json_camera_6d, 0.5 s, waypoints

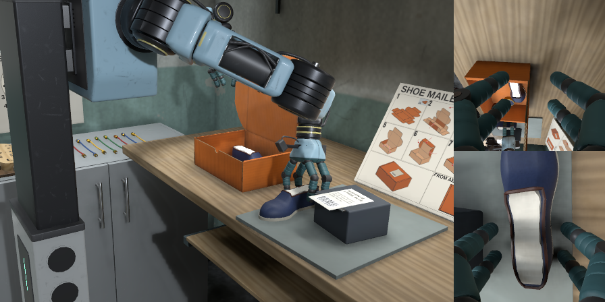R 186 104 1208, -7 100 -1, -51 -2 86, 68, tips 18 -42 132, 19 42 131, -19 42 131, -19 -42 131. L 5 -225 1642, 11 99 1, 84 -9 54, 44, tips 19 30 131, 19 -30 131, -19 -30 131, -19 30 131. Base. Camera 1376, 1 -95 -31
{"right": {"position": [0.186, 0.104, 1.208], "rotation": [-0.860, -0.066, -0.506, -0.506, -0.025, 0.862], "gripper": 0.068, "thumb": [0.018, -0.042, 0.132], "index": [0.019, 0.042, 0.131], "middle": [-0.019, 0.042, 0.131], "ring": [-0.019, -0.042, 0.131]}, "left": {"position": [0.005, -0.225, 1.642], "rotation": [-0.538, 0.048, 0.841, 0.836, -0.095, 0.540], "gripper": 0.044, "thumb": [0.019, 0.030, 0.131], "index": [0.019, -0.030, 0.131], "middle": [-0.019, -0.030, 0.131], "ring": [-0.019, 0.030, 0.131]}, "base": [0.000, 0.000, 0.000]}

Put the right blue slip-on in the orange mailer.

{"right": {"position": [0.186, 0.105, 1.208], "rotation": [-0.853, -0.060, -0.519, -0.519, -0.027, 0.855], "gripper": 0.042, "thumb": [0.018, -0.027, 0.132], "index": [0.019, 0.028, 0.131], "middle": [-0.019, 0.027, 0.131], "ring": [-0.019, -0.028, 0.131]}, "left": {"position": [0.005, -0.225, 1.642], "rotation": [-0.538, 0.048, 0.841, 0.836, -0.094, 0.540], "gripper": 0.044, "thumb": [0.019, 0.030, 0.131], "index": [0.019, -0.030, 0.131], "middle": [-0.019, -0.030, 0.131], "ring": [-0.019, 0.031, 0.131]}, "base": [0.000, 0.000, 0.000]}
